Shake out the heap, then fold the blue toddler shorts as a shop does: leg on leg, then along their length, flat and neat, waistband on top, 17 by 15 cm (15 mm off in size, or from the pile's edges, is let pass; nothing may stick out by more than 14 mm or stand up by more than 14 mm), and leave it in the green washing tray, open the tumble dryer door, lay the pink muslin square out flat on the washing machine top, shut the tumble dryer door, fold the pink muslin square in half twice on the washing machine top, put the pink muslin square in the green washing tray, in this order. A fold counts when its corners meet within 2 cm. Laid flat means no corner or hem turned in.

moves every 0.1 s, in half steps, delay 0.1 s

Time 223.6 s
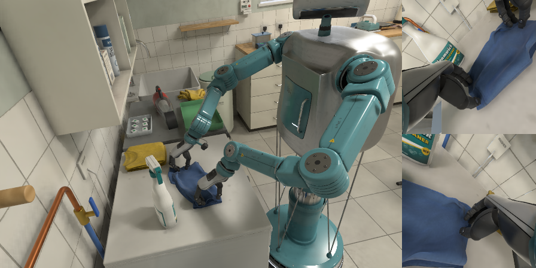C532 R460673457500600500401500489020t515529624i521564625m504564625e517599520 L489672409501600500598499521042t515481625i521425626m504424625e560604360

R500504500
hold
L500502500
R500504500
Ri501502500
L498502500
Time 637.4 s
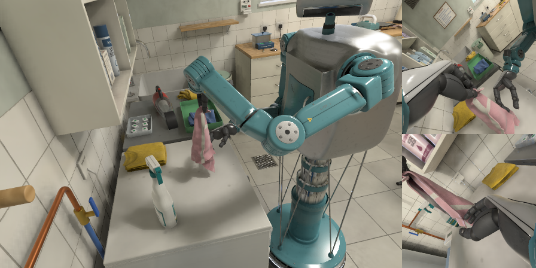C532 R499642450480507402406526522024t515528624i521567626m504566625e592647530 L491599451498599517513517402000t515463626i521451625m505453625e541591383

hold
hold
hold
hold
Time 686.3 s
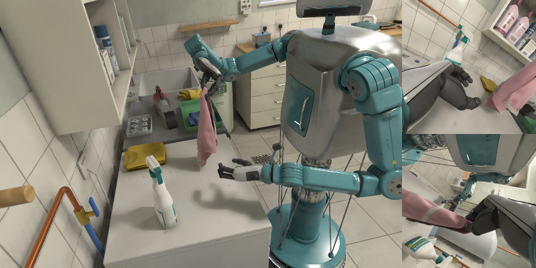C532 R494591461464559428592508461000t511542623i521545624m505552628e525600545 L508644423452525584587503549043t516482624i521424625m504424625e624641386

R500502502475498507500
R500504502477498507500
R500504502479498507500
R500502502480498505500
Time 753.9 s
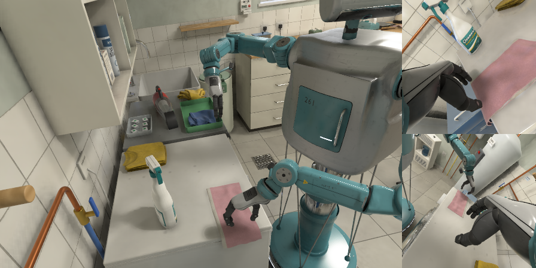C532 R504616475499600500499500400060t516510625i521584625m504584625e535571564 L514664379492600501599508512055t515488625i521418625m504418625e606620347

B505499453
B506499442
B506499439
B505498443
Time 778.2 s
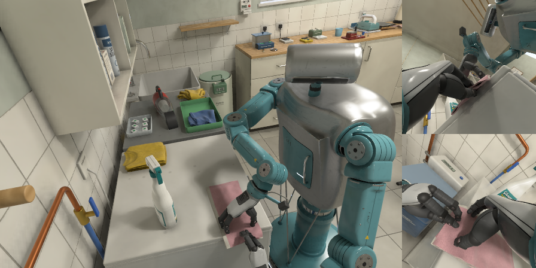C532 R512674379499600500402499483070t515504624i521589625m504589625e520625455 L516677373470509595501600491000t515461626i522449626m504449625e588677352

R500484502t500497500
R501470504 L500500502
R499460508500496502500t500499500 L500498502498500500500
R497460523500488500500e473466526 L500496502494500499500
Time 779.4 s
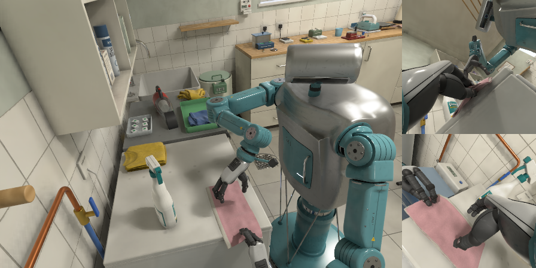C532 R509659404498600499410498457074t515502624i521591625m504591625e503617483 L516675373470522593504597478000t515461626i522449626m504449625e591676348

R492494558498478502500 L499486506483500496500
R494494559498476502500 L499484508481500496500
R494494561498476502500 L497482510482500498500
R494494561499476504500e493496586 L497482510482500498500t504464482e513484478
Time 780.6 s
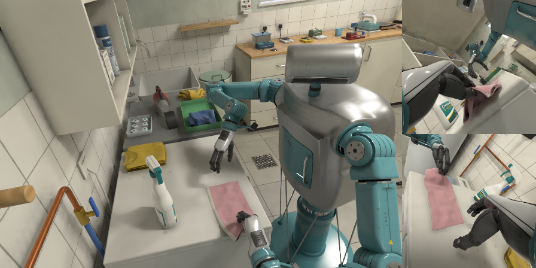C532 R504656440492599490442487420074t515502624i521591625m504591625e505619537 L515665378473561575510579440000t516460625i522448626m504451625e596666335

R493502551494482503500 L498478516475500495500
R491500552494482503500 L496478519477500495500
R493502549494480503500 L496478519477500497500
R492502547492480503500 L496478519477500497500
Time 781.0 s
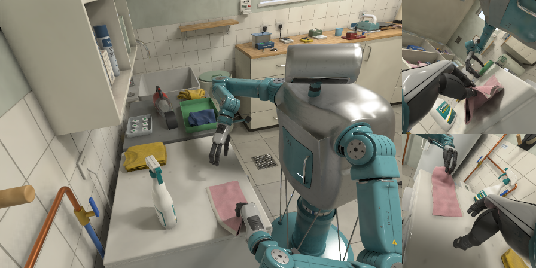C532 R502656451492598484454482413074t515502624i521591625m504591625e515620553 L515661382475573563512567427000t516460625i522448626m504451625e594661331

R492500545492480503500 L497478521477500497500
R492500543494482503500 L497480521477500495500
R491502542494482503500 L497480521475500495500
R493502539492484503500 L497482523475500497500
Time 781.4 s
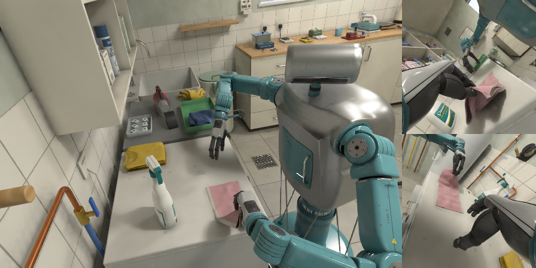C532 R501656460492597478467476409074t515502624i521591625m504591625e526619564 L514657385478584549514553416000t516460625i522448626m504451625e589656328

R493500537494488503500 L497482523477500497500
R495500535494488501500 L495484521477500497500t501481493
R494500531494488501500 L495484521477500495500
R492502531494490501500 L495486525475500495500
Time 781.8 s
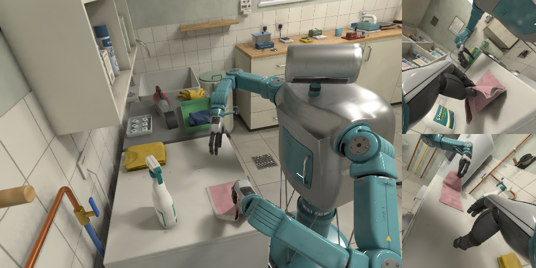C532 R500656467493596472475471407074t515502624i521591625m504591625e534618570 L513654389480592534515537408000t515460625i522448626m504451625e582651327

R494502531494490501500 L495486525475500497500
R494504531494490501500 L495486525477500497500
R496504529494488501500 L495486525477500497500
R496504527494488501500 L496486527477500495500
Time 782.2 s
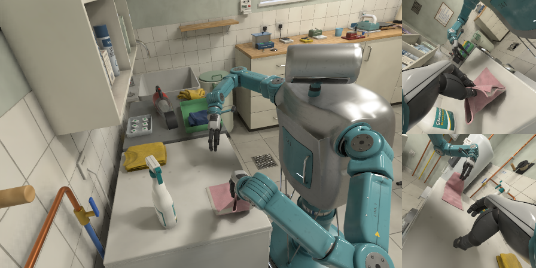C532 R498657473494594467482467407074t515502624i521591625m504591625e539618573 L512651394483597518516520403000t515460625i522448626m504451625e572646329

R495504525494490503500 L496488527477500495500
R495504523494492503500 L495490525477500497500
R496504519496492501500 L497492523482500498500
R498502512496494501500 L496492517486500498500
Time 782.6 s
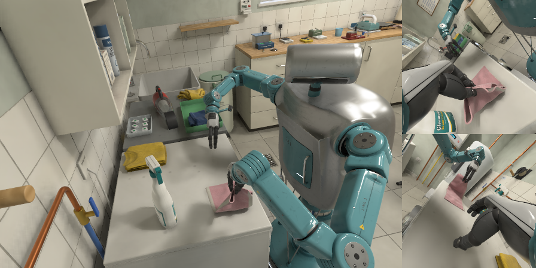C532 R498658478495593463489463408074t515502624i521591625m504591625e542617575 L511649399485599502517505401000t515460625i522448626m504451625e563641333

R499500508498496500500 L497494510490500497500
L499498506
R500500502500498500500
L500500500
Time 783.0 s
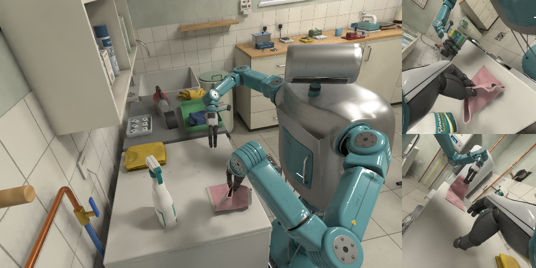C532 R497658479496593462491462408074t515502624i521591625m504591625e543617575 L511649400486599497517500401000t515460625i522448626m504451625e560639334

hold
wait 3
L501500504496500501500
L499500508494500499500
L498500512490500497500
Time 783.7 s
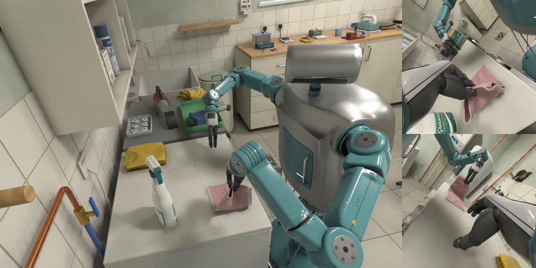C532 R497658479496593462491462408074t515502624i521591625m504591625e543617575 L511649400486599496516498401000t515460625i522448626m504451625e559638335

L496502517484498498500
L495504521479500497500
L495504525479500497500
L495506525479500497500
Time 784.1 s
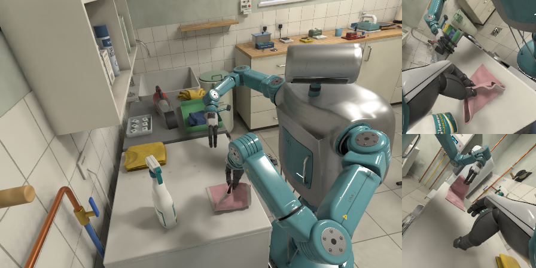C532 R497658479496593462491462408074t515502624i521591625m504591625e543617575 L510649404488598484516486402000t515460625i522448626m504451625e552635340

L495508525477500497500
L495508525477500497500
L495508525477500497500e468474533
L495510525479500497500e472466530
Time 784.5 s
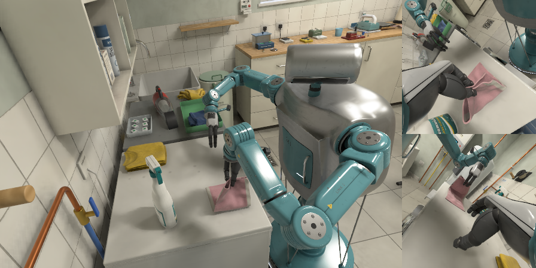C532 R497658479496593462491462408074t515502624i521591625m504591625e543617575 L509651408491595469516470406000t515460625i522448626m504451625e545630347

L495514525479500497500e473460528
L495516525479500497500e474458530
L495518525477500497500e474460534
L495520525477500497500e475470540
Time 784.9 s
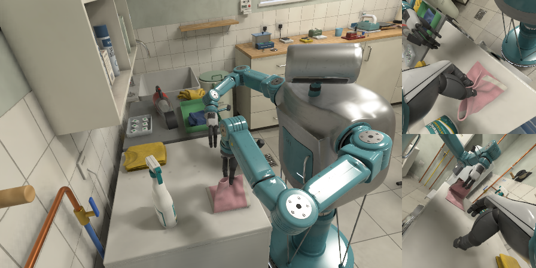C532 R497658479496593462491462408074t515502624i521591625m504591625e543617575 L508653413493589454515455412000t515460625i522448626m504451625e539622354

L495520525479500497500e477472541
L493522525479500495500e478470545
L493524525479500497500e480466547
L495528525477500497500t502479492i498515494m501505497e481468551
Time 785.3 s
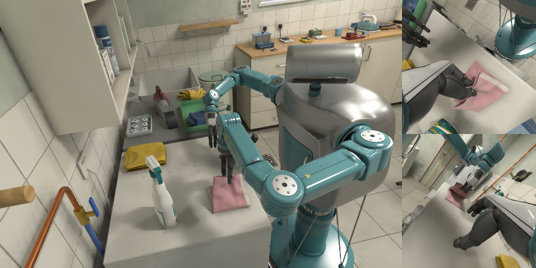C532 R497658479496593462491462408074t515502624i521591625m504591625e543617575 L507658417496580440514441420000t515460625i522448626m504451625e534616363

L495528523479500497500t502476491i497517493m501507497e483482551
L495528521481500496500t501479492i497515494m501505497
L496526519484500498500t501481493i495513495
L498520514488500498500
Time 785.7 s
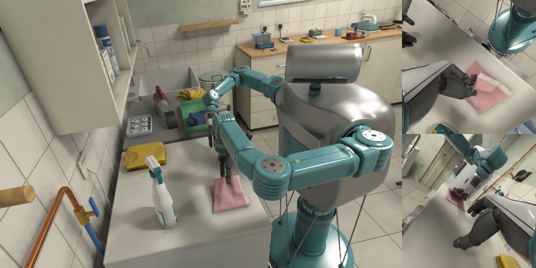C532 R497658479496593462491462408074t515502624i521591625m504591625e543617575 L506663422498570429512430430000t515459625i524449626m504451625e531614373

L499512510492500499500
L499506504
L500502502
hold
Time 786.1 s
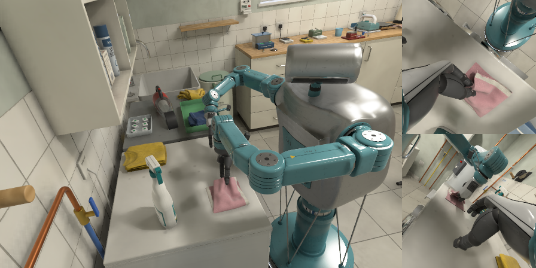C532 R497658479496592462491462408074t515502624i521591625m504591625e543617575 L506665423499566425512426434000t514459625i522449626m504450625e531614377

L500500500
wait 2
L500502502498500500500
L499504504496502499500
L499506506496502499500
L499508508496500499500
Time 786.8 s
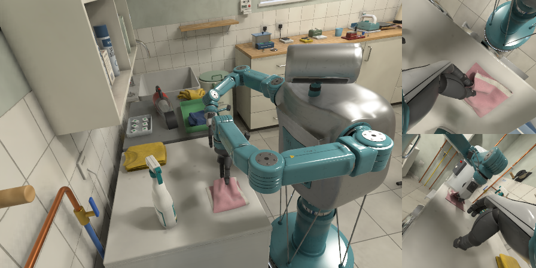C532 R497658479496593462491462408074t515502624i521591625m504591625e543617575 L506666424498565424511425435000t514459625i522449626m504450625e530615378

L497510508494500499500
L497512508494500499500
L499514508496500499500
L499512506496500499500
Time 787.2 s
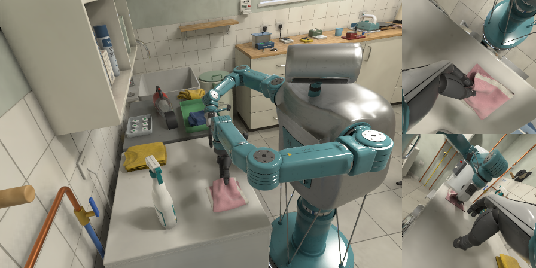C532 R497658479496593462491462408074t515502624i521591625m504591625e543617575 L506668425499562422510422438000t514459625i522449626m504450625e530616382

L501510504
L501506504498500500500
L500504502
hold
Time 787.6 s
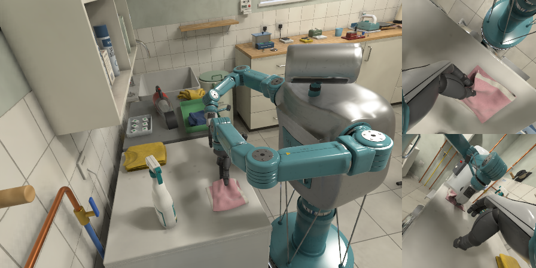C532 R497658479496593462491462408074t515502624i521591625m504591625e543617575 L506670426499561421510421439000t514459625i522449626m504450625e530617384

hold
hold
hold
L500498502
L499496504
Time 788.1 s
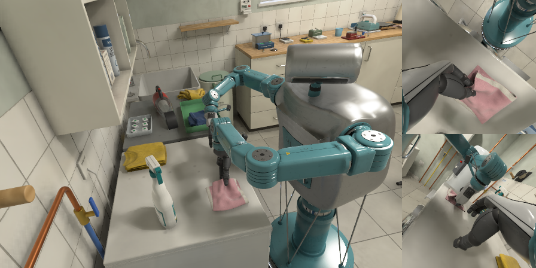C532 R497658479496592462491462408074t515502624i521591625m504591625e543617575 L506670426499561421510421439000t514459625i522449626m504450625e530617384

L499496506
L499496506
L497498506
L497500506
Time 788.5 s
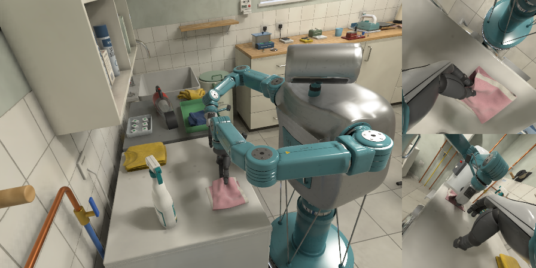C532 R497658479496592462491462408074t515502624i521591625m504591625e543617575 L505669428499561421510421440000t514459625i522449626m504450625e530616385

L499502506
L499502504
hold
L500500502
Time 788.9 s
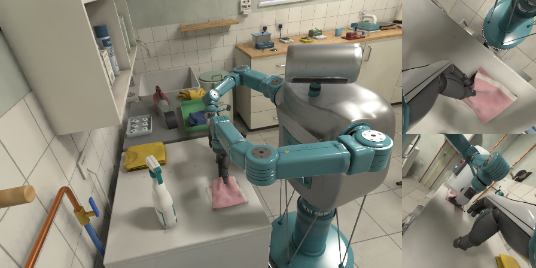C532 R497658479496592462491462408074t515502624i521591625m504591625e543617575 L505669429499561421510421439000t514459625i522449626m504450625e530616386

hold
L500500500
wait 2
L500498500t503485495i498511496m500504498
L500496500t502496498i499499500m500496500
L500496500t501508499i499490500m500488500
L500496502t501513499i499486500m500485500
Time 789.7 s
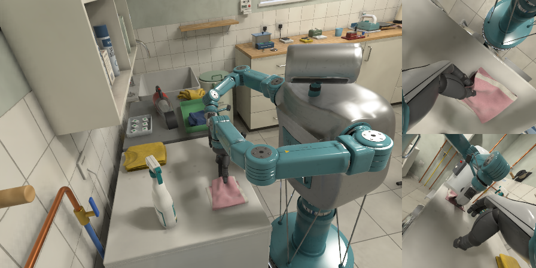C532 R497658479496592462491462408074t515502624i521591625m504591625e543617575 L505669429499561421510421439000t513459625i522448626m504448626e530616386

L500496502t502514500i499489498m500487500
L500496502t501509500i499491499m500494500
Lt500503500i500497500
hold
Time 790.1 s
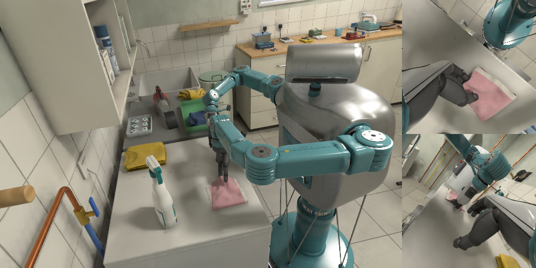C532 R497658479496592462491462408074t515502624i521591625m504591625e543617575 L505668429499561421510421439023t515472624i521435625m504434625e529616386

hold
hold
hold
L499500504
L497500508
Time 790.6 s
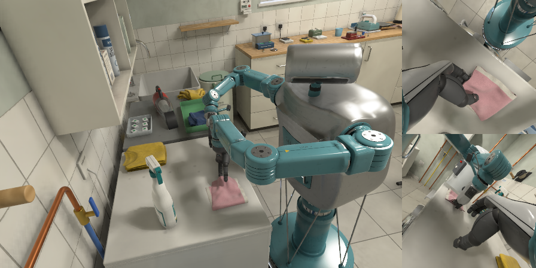C532 R497658479496592462491462408074t515502624i521591625m504591625e543617575 L505668429499561421510421439023t515472624i521435626m504434625e529616387

L498498512502500500500
L498496516504500499500
L496494519504500501500
L497492521504500501500
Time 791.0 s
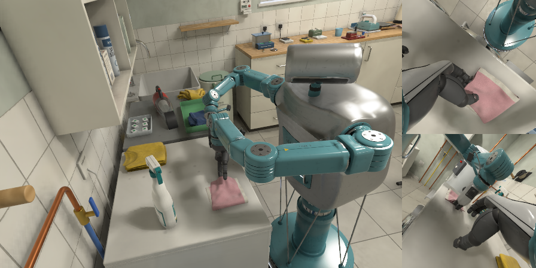C532 R497658479496593462491462408074t515502624i521591625m504591625e543617575 L504667432499562422510422438023t515472624i521435626m504434625e529616389

L497488521508500501500
L497488521510500503500
L496486517512500502500e499484496
L496484517512500502500e501478494
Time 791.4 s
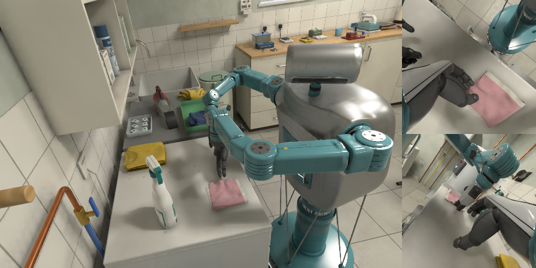C532 R497658479496592462491462408074t515502624i521591625m504591625e543617575 L503665437498568426511427433023t515472624i521435626m504434625e529614390

L498482514512500502500e501478492
L498484512510500503500e501482494
L499490508506500501500
L499492504504500501500
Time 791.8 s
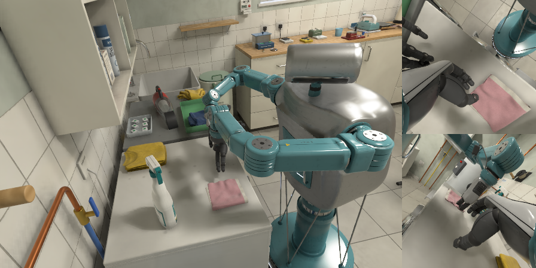C532 R497658479496592462491462408074t515502624i521591625m504591625e543617575 L503662440497573431512432428023t515472624i521435626m504434625e530610389

hold
L500498500502500500500
hold
hold
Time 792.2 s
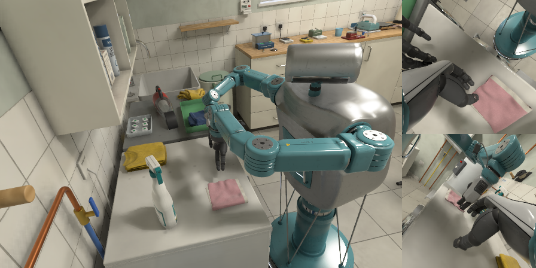C532 R497658479496592462491462408074t515502624i521591625m504591625e543617575 L503662440497574432512433427023t515472624i521435626m504434625e530610388

L499500492502500500500
L499496480506498499500
L499494466512498500500
L500494458518498500500
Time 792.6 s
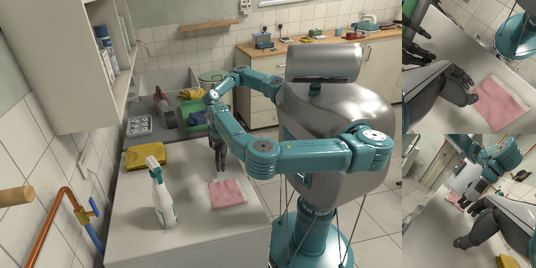C532 R497658479496592462491462408074t515502624i521591625m504591625e543617575 L503661436498577436513437424023t515472624i521435626m504434625e530611383

L499494446522498499500
L498494440526498498500
L497494436526496498500
L498498438526496498500
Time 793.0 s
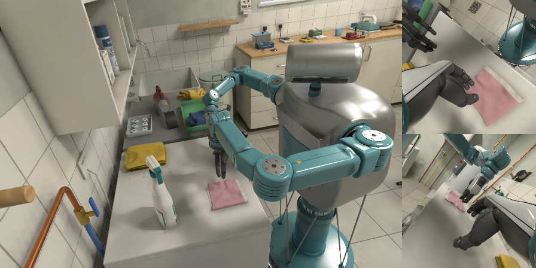C532 R497658479496592462491462408074t515502624i521591625m504591625e543617575 L503660425499587450514451414023t515472624i521435626m504434625e534615364

L498500438524496499500e535518419
L496504438522498499500e538518426
L496506438522498497500e540520434
L494512438520498497500
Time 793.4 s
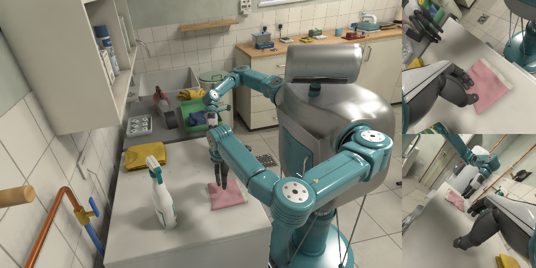C532 R497658479496592462491462408074t515502624i521591625m504591625e543617575 L502661413501594466515466407023t515472624i521435626m504434625e542619348

L494518440520498497500
L495522446522498497500
L495524460518498498500
L497528476512500498500
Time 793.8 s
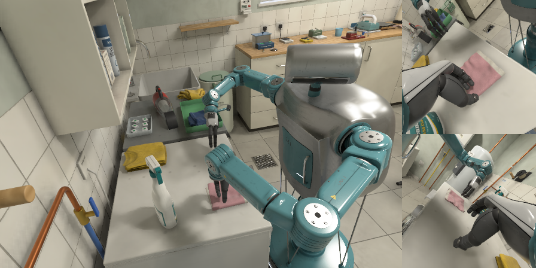C532 R497658479496592462491462408074t515502624i521591625m504591625e543617575 L501665402503598480516480403023t515472624i521435626m504434625e550625339

L499526490506500499500
L499522496
L500512498
L500504500
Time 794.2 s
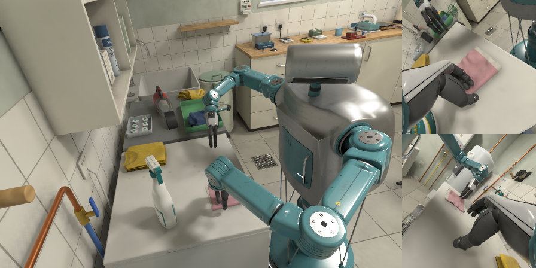C532 R497658479496592462491462408074t515502624i521591625m504591625e543617575 L501670401503598483516482403023t515472624i521435626m504434625e552628338

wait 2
L500500498
hold
L499500494
L499500492
L497500492
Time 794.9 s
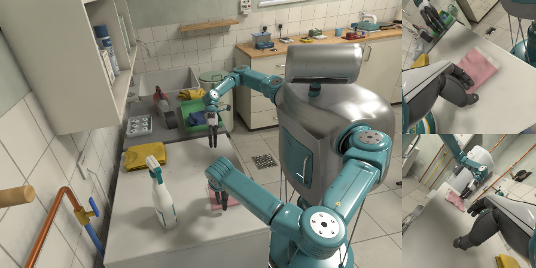C532 R497658479496592462491462408074t515502624i521591625m504591625e543617575 L501670400503598483516482403023t515472624i521435626m504434625e552628337

L497500492
L499500494
L499500494
L499500496
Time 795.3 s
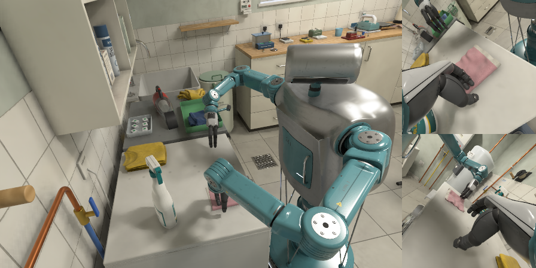C532 R497658479496592462491462408074t515502624i521591625m504591625e543617575 L500670399503598483516482403023t515472624i521435626m504434625e553628337

L499500496
hold
hold
hold
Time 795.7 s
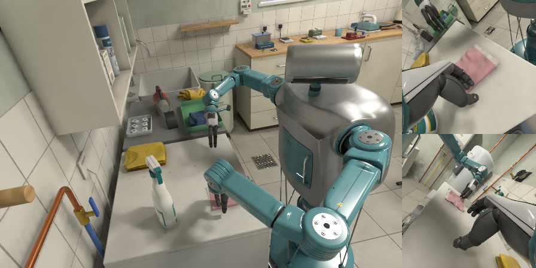C532 R497658479496592462491462408074t515502624i521591625m504591625e543617575 L500670398503598483516482403023t515472624i521435626m504434625e553628337

L501500504
L501498506
L501498510
L502498514
L502500514
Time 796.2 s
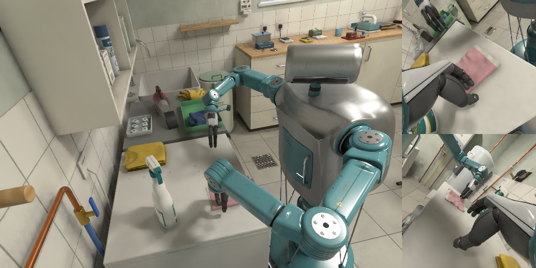C532 R497658479496592462491462408074t515502624i521591625m504591625e543617575 L500670399503598483516482403023t515472624i521435626m504434625e552628337

L501502510
L501506506
L500508502
L500506500
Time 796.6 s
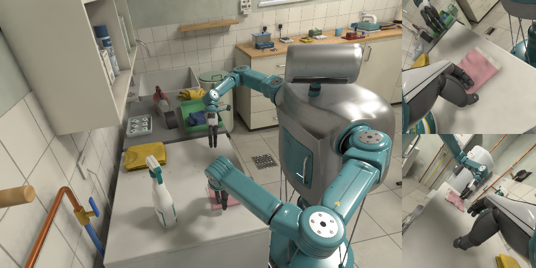C532 R497658479496592462491462408074t515502624i521591625m504591625e543617575 L501670401503598483516482403023t515472624i521435626m504434625e552628338

L500504500
hold
hold
L500500498
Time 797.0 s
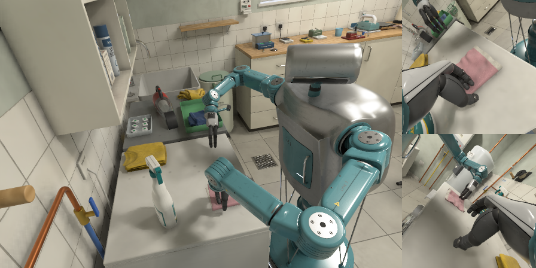C532 R497658479496592462491462408074t515502624i521591625m504591625e543617575 L501671401503598483516482403023t515472624i521435626m504434625e552628338

L499500496
L499500494
L499500494
L497500492
L497500492
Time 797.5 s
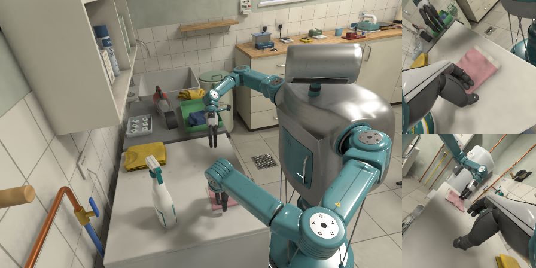C532 R497658479496592462491462408074t515502624i521591625m504591625e543617575 L500671400503598483516482403023t515472624i521435626m504434625e552628338

L499500492
L499500494
L499500494
hold
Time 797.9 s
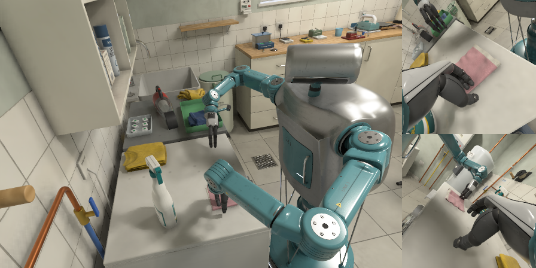C532 R497658479496592462491462408074t515502624i521591625m504591625e543617575 L500671399503598483516482403023t515472624i521435626m504434625e553628337

L500500498
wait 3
L500500498
L501500496
L501500496
